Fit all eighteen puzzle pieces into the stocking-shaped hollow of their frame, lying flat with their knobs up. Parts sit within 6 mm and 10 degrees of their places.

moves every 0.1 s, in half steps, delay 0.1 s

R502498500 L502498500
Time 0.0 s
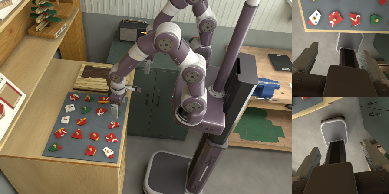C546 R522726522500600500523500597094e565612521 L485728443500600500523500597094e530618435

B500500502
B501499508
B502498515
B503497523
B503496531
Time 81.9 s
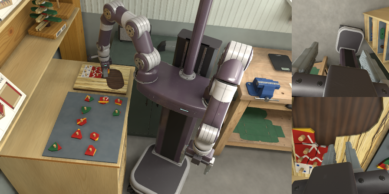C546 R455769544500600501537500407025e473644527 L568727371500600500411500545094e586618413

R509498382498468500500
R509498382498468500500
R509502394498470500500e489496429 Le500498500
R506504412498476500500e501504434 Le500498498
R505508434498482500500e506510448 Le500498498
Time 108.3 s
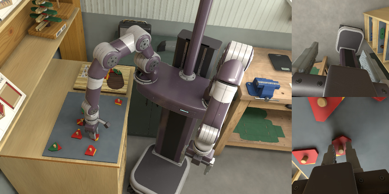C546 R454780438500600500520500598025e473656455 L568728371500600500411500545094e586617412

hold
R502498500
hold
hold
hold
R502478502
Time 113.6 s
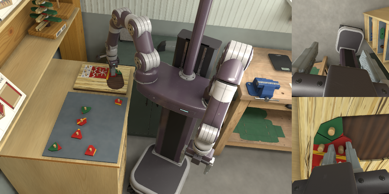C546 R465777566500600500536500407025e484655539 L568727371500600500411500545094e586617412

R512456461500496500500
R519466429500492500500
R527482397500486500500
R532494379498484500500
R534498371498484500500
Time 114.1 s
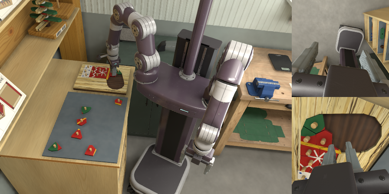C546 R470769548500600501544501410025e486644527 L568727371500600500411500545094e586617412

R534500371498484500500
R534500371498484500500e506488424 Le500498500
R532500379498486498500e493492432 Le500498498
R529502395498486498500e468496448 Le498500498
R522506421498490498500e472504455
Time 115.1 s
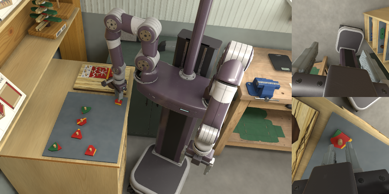C546 R481770504500600501560500420025e479643505 L568728371500600500411500545094e586617411

hold
hold
hold
R500500500
hold
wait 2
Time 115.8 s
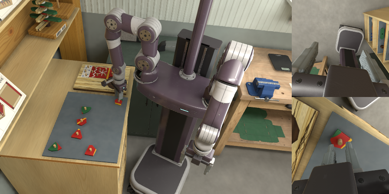C546 R481771504500600500560500420025e479643505 L568728371500600500411500545094e586617411

R500518502
R500538502
R500538502
R500528502
R502514500
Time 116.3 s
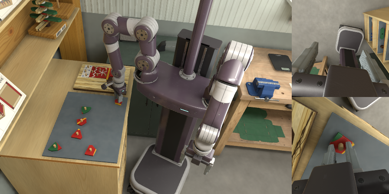C546 R481778504500600500560500420025e475651507 L568727371500600500411500545094e586617411

R502504500
hold
hold
hold
hold
R502498500500500500475
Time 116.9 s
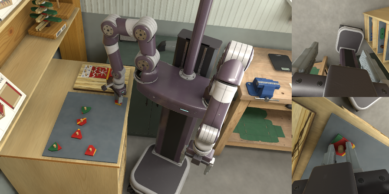C546 R481779504500600500560500420025e474652507 L568728371500600500411500545094e586617411

hold
hold
hold
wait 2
R502478502
R502456508500498500500
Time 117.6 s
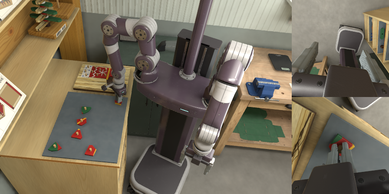C546 R481777504500600500560500420011e475650507 L568728371500600500411500545094e586617411

R501450526500494500500
R500456552500488500500
R496474586500480498500
R495488616500474498500e518492587 Le500502500
R492496626500472498500e505500598 Le500502502
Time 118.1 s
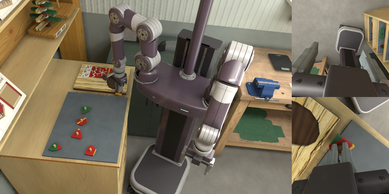C546 R480768522499600499571500429011e484640520 L568728371500600500411500545094e586617411

R492502628502472498500e518506581
R490500632502472500500e538514548 Le502500504
R492496628502472500500
R495500602502476502500
R499512572502484500500
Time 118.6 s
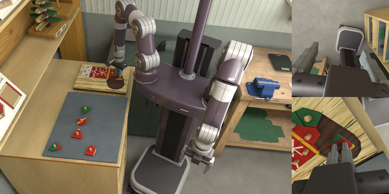C546 R478769554500600499586500449011e489645537 L568727371500600500411500545094e586617412

R498528546502490500500
R499536522502494500500
R502524508
hold
R502500498
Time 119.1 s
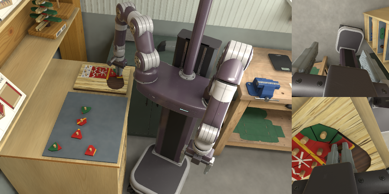C546 R477776561500600500589500454011e489651542 L568727371500600500411500545094e586617412

hold
hold
R500502500
R500504498
R500506498
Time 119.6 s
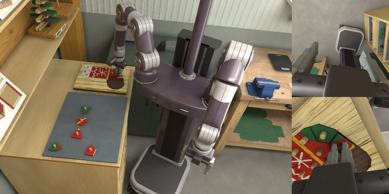C546 R477777561500600500589500454011e488652542 L568727371500600500411500545094e586617412

R502508500
R504508502
R504506504
hold
R500500500
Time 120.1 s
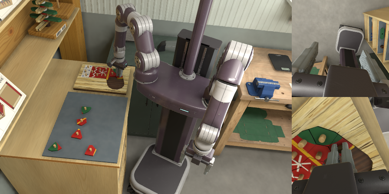C546 R477779561500600499589500454011e488653544 L568727371500600500411500545094e586617412

R500500500
hold
hold
R500500500500500500514
hold
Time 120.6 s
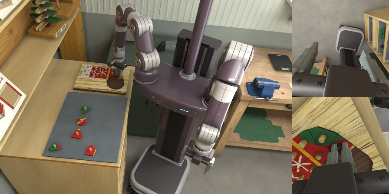C546 R477779561500600499589500453022e488654544 L568727371500600500411500545094e586617412

hold
hold
R502488498
R502470496502500500500
R495456484
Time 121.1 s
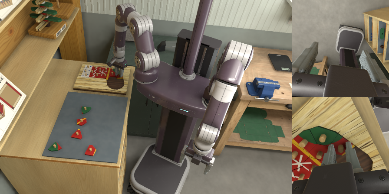C546 R477776561500600500589500454025e489651542 L568727371500600500411500545094e586617412

R486456463500498500500
R471466433
R457482402498496500500
R447494381498494500500
R446498377500494500500
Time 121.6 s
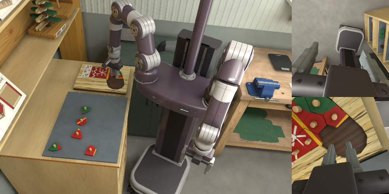C546 R468769541500600500590500456025e481643528 L568727371500600500411500545094e586617412

R444500375498494500500
R446500377498494502500
R446500375498494502500
R446498375498494502500e468504404 Le500498500
R446500377498494502500
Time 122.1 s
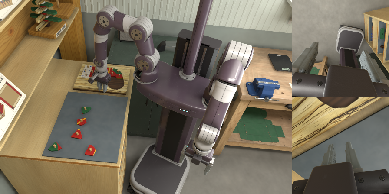C546 R453769508500600501592500461025e468642504 L568727371500600500411500545094e586617412

R446500375496494502500
R446500373496494500500
R446498375
R449500384496496502500
R457502400496494502500
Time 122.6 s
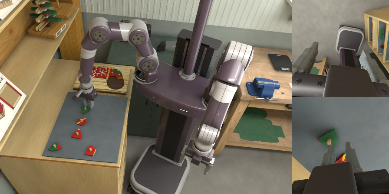C546 R438769475500600501594500466025e463645480 L567728371500600500411500545094e586617412

R466504422
R477510443
R488510465498498500500
R495504486
hold
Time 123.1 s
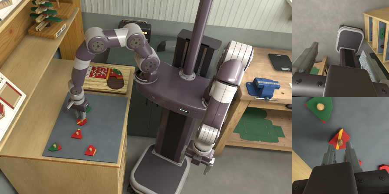C546 R432771462501600501595500468025e461650472 L567728371500600500411500545094e586617412

hold
hold
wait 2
R504498502
hold
hold
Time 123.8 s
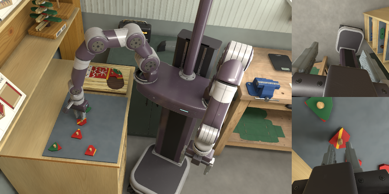C546 R433771462500600501595500468025e461649472 L567728371500600500411500545094e586617412

hold
R502518502
R500536502
R500538502
R502528502
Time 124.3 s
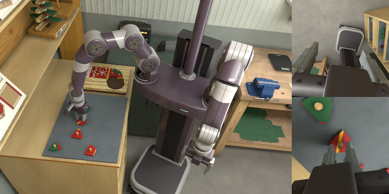C546 R432778462501600501595500468025e458655471 L567728371500600500411500545094e586617412

R502514502498500502500
hold
hold
hold
R502498500500500500475
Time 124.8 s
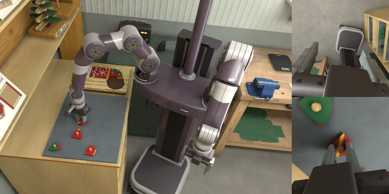C546 R433780463500600500595500468025e457656471 L568728371500600500411500545094e586617412

hold
hold
hold
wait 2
R502478502
R504456508500496500500
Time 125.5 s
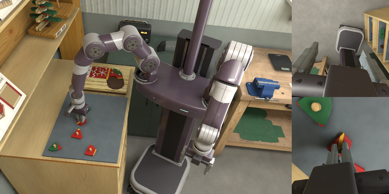C546 R433779463500600500595500468011e458655472 L568728371500600500411500545094e586617412

R513448527500482500500
R524454549502464500500
R534472580502438500500
R543490608502418500500
R547498618502410500500
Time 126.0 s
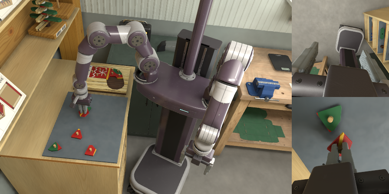C546 R438769476499600500600501504011e463645483 L568728371500600500411500545094e586617412

R548498622502406498500
R550498620504408498500
R551500618504410500500
R550500620504406500500
R550500620504406498500e536502584 Le500500498
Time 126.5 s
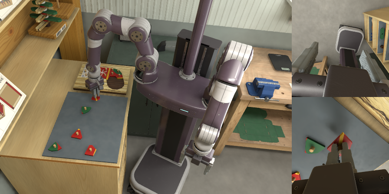C546 R450769508499600499561501579011e468642507 L568728371500600500411500545094e586617412

R548500620504408498500
R550498622504408498500
R548498622504408498500
R549500616504412498500
R542506596502426498500
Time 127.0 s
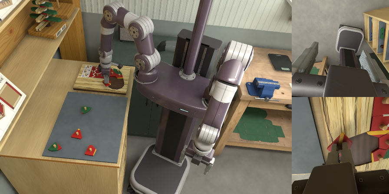C546 R462769540499600499478501598011e479644529 L568728371500600500411500545094e586617412

R529514567502446498500
R518528541504468500500
R509536522502484500500
R504524508
R502508502502498500500
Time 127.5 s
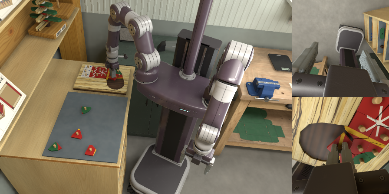C546 R467775554500600499445501584011e481650538 L568727371500600500411500545094e586617412

hold
hold
hold
hold
R500498498
hold
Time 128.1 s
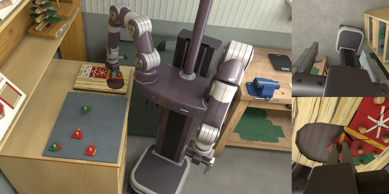C546 R467776554500600500445500583011e481651537 L568727371500600500411500545094e586617412

hold
hold
R502500498500498500500
R500504500500490500500
R500506500500490500500
R500508500
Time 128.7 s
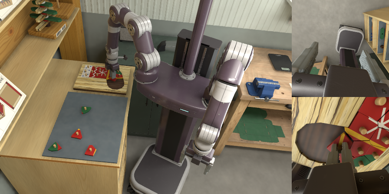C546 R467776554500600500441500581011e481652538 L568727371500600500411500545094e586617412

R500508500
R500506504
R500504504
hold
R502500500
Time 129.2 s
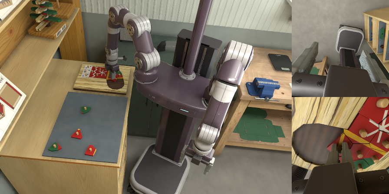C546 R467779554500600500441500581011e480653539 L568727371500600500411500545094e586617412

hold
hold
R502500498500498500514
hold
hold
hold
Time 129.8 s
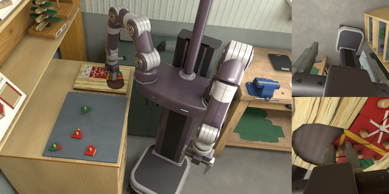C546 R467779554500600500440500580025e480654539 L568727371500600500411500545094e586617412

R502488498
R502468496500502500500
R497456484
R490456463500502500500
R481466433500504500500
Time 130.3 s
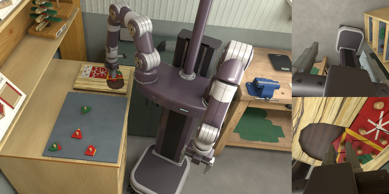C546 R466771551500600500441500581025e481646534 L568727371500600500411500545094e586617412

R469482400500506500500
R464494380498508500500
R462500374498508500500e466494416 Le500500498
R462500374498506502500e470500413
R464498374498506502500
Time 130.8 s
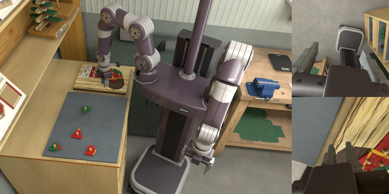C546 R456769520500600501447499585025e472642513 L567728371500600500411500545094e586617412

R464498376498508500500
R462500376498508500500
R462500372496506502500
R464500374496506502500
R462500374496506500500
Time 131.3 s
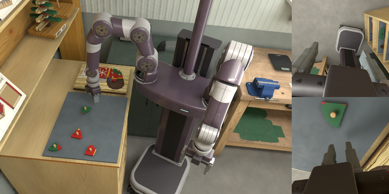C546 R446769487500600501453499588025e465643488 L568728371500600500411500545094e586617412

R462500372496508500500
R462498374496508502500
R462498374496506502500
R465500384496506500500
R469502396496506500500
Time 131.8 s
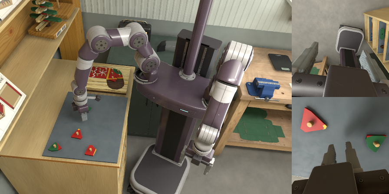C546 R435769453500600501459499591025e464648466 L568728371500600500411500545094e586617412

R478506421
R485510443498502500500
R490510467498502500500
R497504488
hold
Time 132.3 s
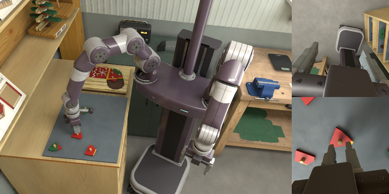C546 R431771440500600501461500592025e462653459 L568728371500600500411500545094e586617412

hold
hold
hold
R500518500
R500538500
R500538500500502502500
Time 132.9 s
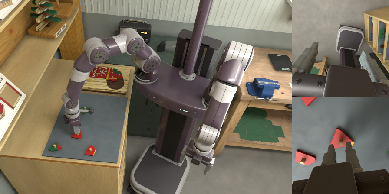C546 R431774440500600500461500592025e461657458 L568728371500600500411500545094e586617412

R500528500
R502514500
hold
hold
R502498502
